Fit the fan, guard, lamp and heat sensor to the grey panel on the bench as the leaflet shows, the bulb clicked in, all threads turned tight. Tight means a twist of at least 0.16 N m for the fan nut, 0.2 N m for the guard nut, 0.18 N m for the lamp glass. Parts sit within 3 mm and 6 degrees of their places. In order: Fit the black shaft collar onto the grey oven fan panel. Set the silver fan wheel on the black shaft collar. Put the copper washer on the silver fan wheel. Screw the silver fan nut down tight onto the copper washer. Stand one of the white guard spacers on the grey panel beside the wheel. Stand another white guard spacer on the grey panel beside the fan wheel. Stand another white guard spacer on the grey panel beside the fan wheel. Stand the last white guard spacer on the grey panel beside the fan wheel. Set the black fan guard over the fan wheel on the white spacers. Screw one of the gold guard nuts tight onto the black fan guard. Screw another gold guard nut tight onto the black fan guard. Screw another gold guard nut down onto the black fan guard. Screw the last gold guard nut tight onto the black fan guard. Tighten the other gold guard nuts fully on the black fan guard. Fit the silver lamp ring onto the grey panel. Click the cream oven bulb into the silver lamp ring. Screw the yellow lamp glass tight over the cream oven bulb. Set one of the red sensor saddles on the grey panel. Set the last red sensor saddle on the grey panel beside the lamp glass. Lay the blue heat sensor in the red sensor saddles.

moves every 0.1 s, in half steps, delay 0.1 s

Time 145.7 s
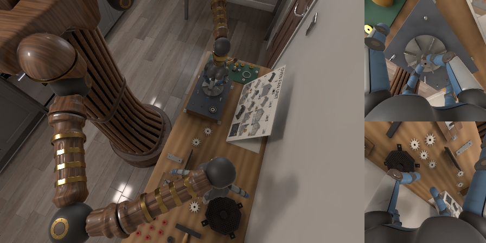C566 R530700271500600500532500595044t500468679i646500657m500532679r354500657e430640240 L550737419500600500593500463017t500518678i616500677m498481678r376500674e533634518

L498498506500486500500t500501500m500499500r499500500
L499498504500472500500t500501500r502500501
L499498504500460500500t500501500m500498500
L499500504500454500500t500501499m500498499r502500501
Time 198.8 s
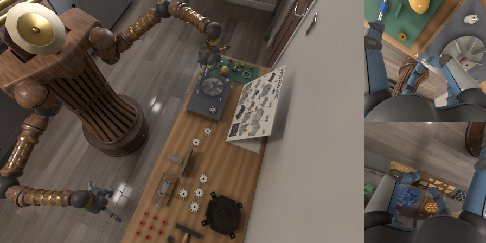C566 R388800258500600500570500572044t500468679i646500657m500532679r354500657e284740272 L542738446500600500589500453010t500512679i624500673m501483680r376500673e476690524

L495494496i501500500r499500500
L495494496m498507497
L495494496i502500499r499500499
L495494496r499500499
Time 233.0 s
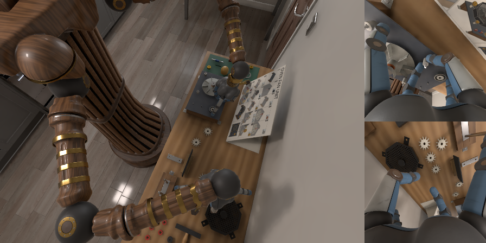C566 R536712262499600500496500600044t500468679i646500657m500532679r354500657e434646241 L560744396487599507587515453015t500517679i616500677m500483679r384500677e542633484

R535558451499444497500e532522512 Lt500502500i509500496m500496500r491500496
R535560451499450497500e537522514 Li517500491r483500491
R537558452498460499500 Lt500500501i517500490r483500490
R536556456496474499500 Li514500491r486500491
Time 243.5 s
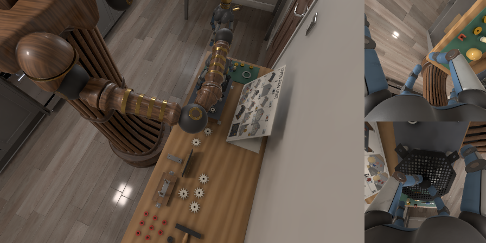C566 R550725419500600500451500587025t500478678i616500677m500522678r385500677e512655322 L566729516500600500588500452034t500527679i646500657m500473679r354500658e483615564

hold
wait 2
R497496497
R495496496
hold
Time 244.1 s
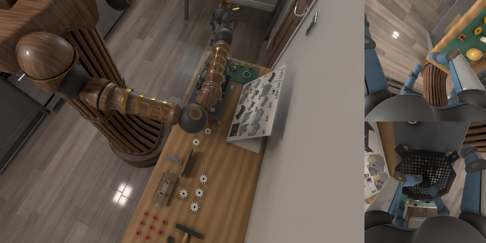C566 R550725419500600500451500587025t500478678i616500677m500522678r385500677e512655322 L566729516500600500588500452034t500527679i646500657m500473679r354500658e483615564

R497496497
hold
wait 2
R496502499
R496506499
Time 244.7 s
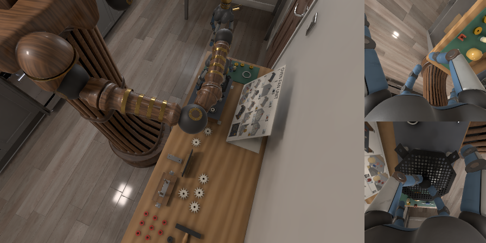C566 R550725419500600500451500587025t500478678i616500677m500522678r385500677e512655321 L566729516500600500588500452034t500527679i646500657m500473679r354500658e483615564

R498508499
R499508497
R499508497
R499508497
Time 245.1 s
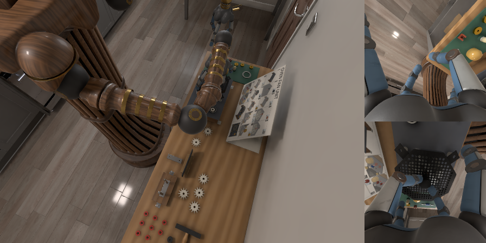C566 R550727419500600500451500587025t500478678i616500677m500522678r385500677e511657322 L566729516500600500588500452034t500527679i646500657m500473679r354500658e483615564

R496508499
R496508499
R496506499
R497508497
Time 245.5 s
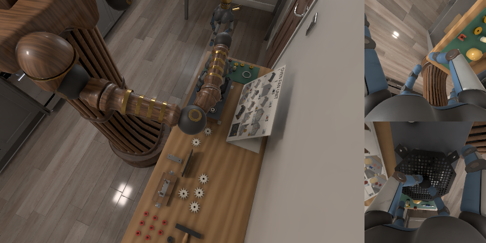C566 R550730419500600500451500587025t500478678i616500677m500522678r385500677e511658322 L566729516500600500588500452034t500527679i646500657m500473679r354500658e483615564

R497508497
R498508499
R498508499
R496506499
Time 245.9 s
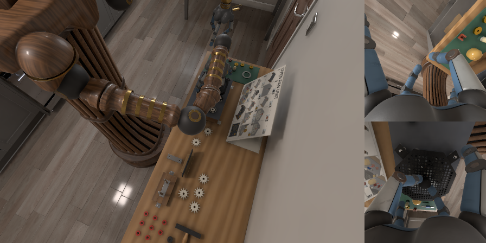C566 R550732419500600500451500587025t500478678i616500677m500522678r385500677e511659322 L566729516500600500588500452034t500527679i646500657m500473679r354500658e483615564

hold
hold
R498496499
hold
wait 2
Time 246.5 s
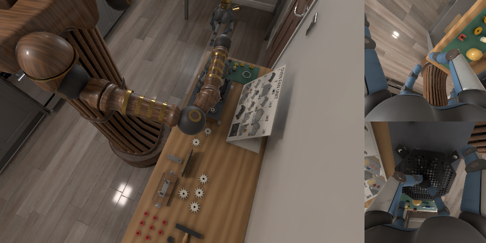C566 R550732419500600500451500587025t500478678i616500677m500522678r385500677e511659322 L566729516500600500588500452034t500527679i646500657m500473679r354500658e483615564

R497498497t500517490m500475484 L489496477503504499500
Rt500506497m500491496 L480494452503508499500
Rt500499500m500501500 L470492425503514497500
Rt500499500m500501500 L463492405503520497500
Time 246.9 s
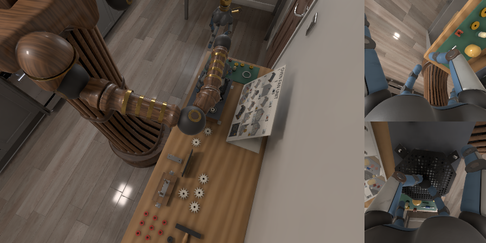C566 R550732419500600500451500587027t500477678i616500677m500524678r385500677e511660322 L563729507501600501585500447034t500527679i646500657m500473679r354500658e485613562

Rt500498500m500501500 L460492395505522498500
Rt500498499m500501499 L459492393505522498500
Rt500496500i502500499m500503500r498500499 L458498390504524495500
Rt500497500 L458510395504524495500
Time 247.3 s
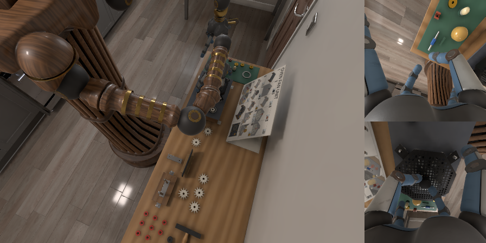C566 R550732419500600500451500587033t500474678i616500677m500526678r384500677e511660322 L555728484505600505574500433034t500527679i646500657m500473679r354500658e495610555

Rm500503500 L465532412503522497500
L472554432503520499500
Ri507500497r493500497 L483562460501516498500
R497494501i509500496r491500496 L491558479501512496500
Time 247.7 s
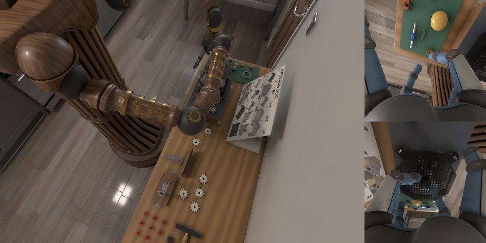C566 R550732419500600500451500587037t500472678i618500676m500529678r382500675e511659322 L549738469508599507563500423034t500527679i646500657m500473679r354500658e507617548

R496474499 L494542493
R493450491t500499500i512500493r488500493 L495524496
R483428466t500499501i515500490r485500490 L496510499
R473420441t500499501i515500489m500501501r485500489e491464445 L497504497
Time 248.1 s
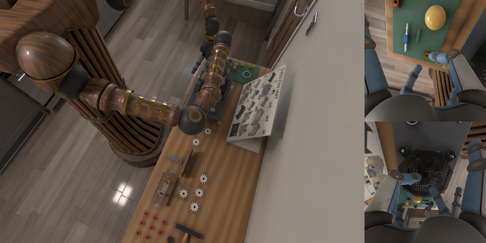C566 R548723416500600500451500587038t500471678i632500668m500529678r368500668e511656319 L549745469509599507561500421034t500527679i646500657m500473679r354500658e509622547

R465438412i512500491r488500491e477472419
R456462394t500499500i508500494r492500494e464488403
R451476386i505500496r495500496e453496397
R449480385e446498399
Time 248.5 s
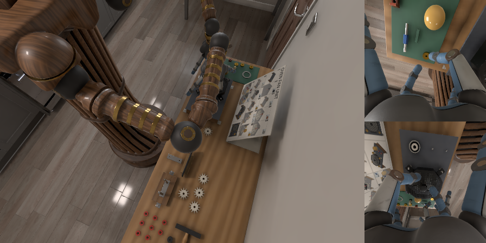C566 R541713398501600500451500587040t500471679i645500659m500530679r355500659e506652303 L549746468509599507561500421034t500527679i646500657m500473679r354500658e509622547

R449482385i501500499e439498400
R449484385r497500497e432498402 L497498501
R450482383e426494406
R450482383i502500498e418496410
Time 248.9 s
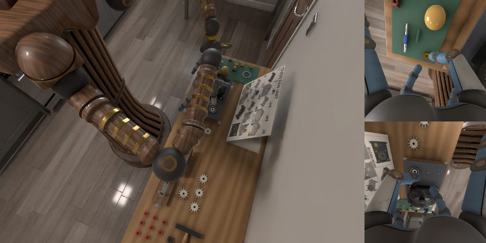C566 R531710374501600500451500587040t500470679i644500659m500530679r358500661e492651280 L549746469509599507561500421034t500527679i646500657m500473679r354500658e508622547

R452482384e413494414
R452482384
R450482383
R450480383r496500496
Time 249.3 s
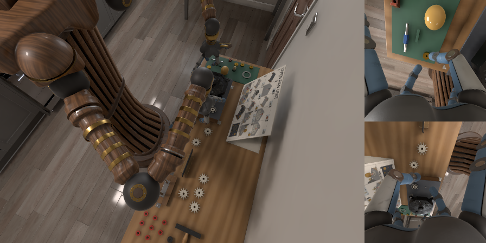C566 R520705345501600500451500587040t500470679i644500659m500530679r357500660e466650256 L549745468509599507561500421034t500527679i646500657m500473679r354500658e508622547

R449482385e391492438
R451482386e385488442
R451482386e387488454
R451482386499500502500r495500496e386484462
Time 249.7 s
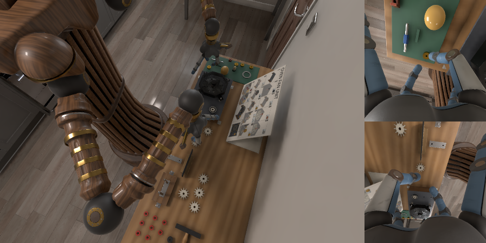C566 R511702323501600500451500587040t500470679i644500659m500530679r357500660e447649246 L549745468509599507561500421034t500527679i646500657m500473679r354500658e508622547

R453482391e389450467
R457482398r497500497e398448477
R461486415e414476485
R471492436e438498494
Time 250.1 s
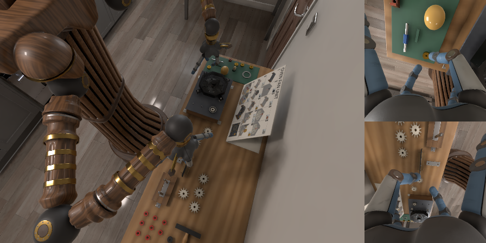C566 R500698298500600501451499587040t500470679i644500659m500530679r354500657e416641238 L549745468509599507561500421034t500527679i646500657m500473679r354500658e508622547

R481504459e467504498
R491512479
R496514494
hold
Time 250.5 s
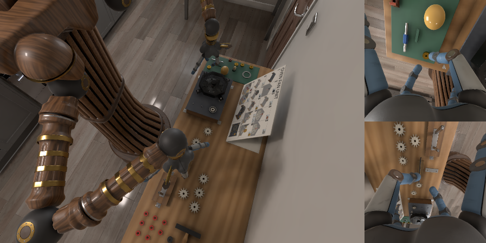C566 R498700292500600501451499587040t500470679i644500659m500530679r354500657e410642237 L549745468509599507561500421034t500527679i646500657m500473679r354500658e508623547

R499500504
hold
hold
hold
hold
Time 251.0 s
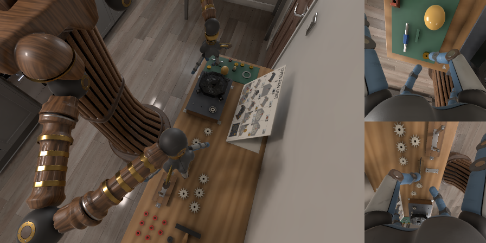C566 R498700292500600500451500587040t500470679i644500659m500530679r354500657e410642237 L549745468509599507561500421034t500527679i646500657m500473679r354500658e508622547

hold
R499500504 L499500502
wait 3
L497516501500502500500
L497534501
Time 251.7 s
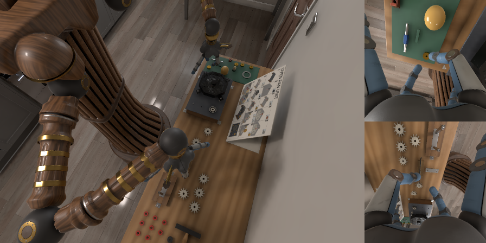C566 R498700293500600500451500587040t500470679i644500659m500530679r354500657e410642237 L549746468509599507561500421034t500527679i646500657m500473679r354500658e509624547

L497544501
L497544501
L497536501
L497524501
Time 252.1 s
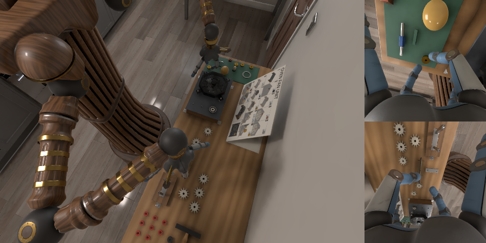C566 R498700293500600500451500587040t500470679i644500659m500530679r354500657e410642237 L549754468509599507561500421034t500527679i646500657m500473679r354500658e510629546

L497512501
hold
hold
Lt500497500m500503500
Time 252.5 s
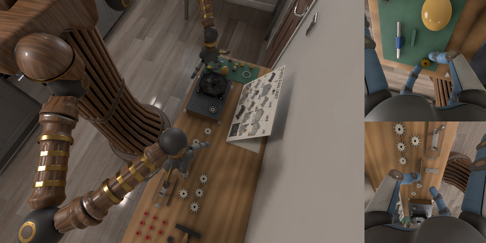C566 R498700293500600500451500587040t500470679i644500659m500530679r354500657e410642237 L549758468509599507561500421034t500527679i646500657m500473679r354500658e510632546

Lt500495500m500505500
Lt500495500
Lt500495500m500505500
Lt500495500m500505500
Lt500499500m500502500
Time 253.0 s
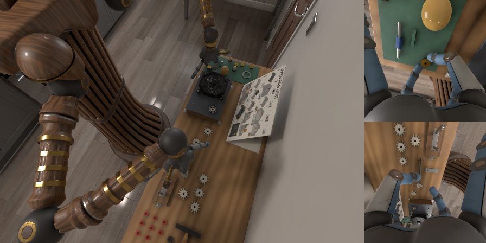C566 R498700293500600500451500587040t500470679i644500659m500530679r354500657e410642237 L549758468509599507561500421024t500521679i646500657m500478679r354500658e510632546

Lt500497498i498500502m500505497r501500501
Li493500506m500506496r504500504
Lt500494498m500507497r506500505
Li492500506r507500506
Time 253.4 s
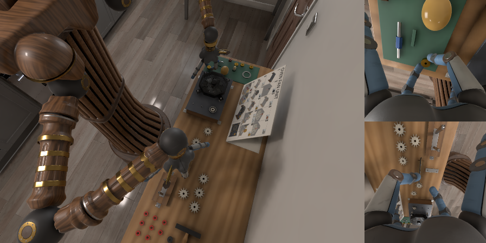C566 R498700293500600500451500587040t500470679i644500659m500530679r354500657e410642237 L549758468509599507561500421022t500521679i643500660m500479679r356500660e510632546

Lt500495498i492500506r506500505
Li492500506m500507497r506500504
Li492500505r503500502
Lt500497498i496500503m500506497
